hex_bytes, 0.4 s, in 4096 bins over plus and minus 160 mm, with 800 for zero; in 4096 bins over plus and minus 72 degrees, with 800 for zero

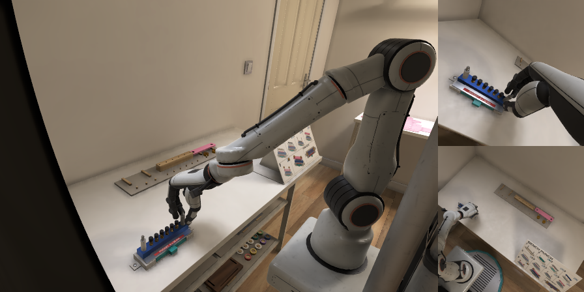R -74 530 644, -6 100 5, -76 -8 65, 20, tips 21 46 177, 34 87 178, 9 87 178, -14 58 92, -31 56 82. Base. Camera 1406, 3 41 91, 100 -7 0

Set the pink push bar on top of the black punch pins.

7FE8176F6800800800AE980076580080088380080088A8008017F38098097F2814800800800
